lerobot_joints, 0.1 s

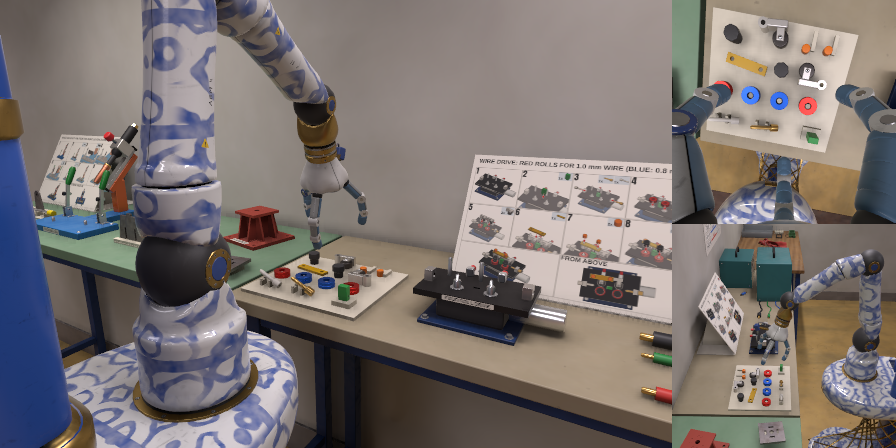R joints -8 1 -3 123 7 38 110, 466 50 143, 31 10 -95, -31 -93 -19, 116, tips 0 -67 147, 56 33 147, -56 33 147. Torso joints 503. Base. Camera -300 -450 389, 82 52 -26, 53 -85 -2
{"j1.pos": -7.7, "j2.pos": 0.8, "j3.pos": -3.2, "j4.pos": 123.1, "j5.pos": 6.7, "j6.pos": 38.0, "j7.pos": 109.5, "grip.pos": 81, "thumb_x.pos": 0.0, "thumb_y.pos": -66.8, "thumb_z.pos": 147.0, "index_x.pos": 56.5, "index_y.pos": 32.7, "index_z.pos": 147.1, "middle_x.pos": -56.5, "middle_y.pos": 32.7, "middle_z.pos": 147.1, "t1.pos": 502.9, "forward.pos": 0.0, "left.pos": 0.0, "turn_left.pos": 0.0}

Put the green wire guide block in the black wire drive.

{"j1.pos": -6.4, "j2.pos": 1.2, "j3.pos": -4.1, "j4.pos": 123.8, "j5.pos": 5.8, "j6.pos": 40.9, "j7.pos": 101.2, "grip.pos": 71, "thumb_x.pos": 0.0, "thumb_y.pos": -61.3, "thumb_z.pos": 147.0, "index_x.pos": 47.5, "index_y.pos": 27.7, "index_z.pos": 147.0, "middle_x.pos": -47.5, "middle_y.pos": 27.7, "middle_z.pos": 147.0, "t1.pos": 502.9, "forward.pos": 0.0, "left.pos": 0.0, "turn_left.pos": 0.0}
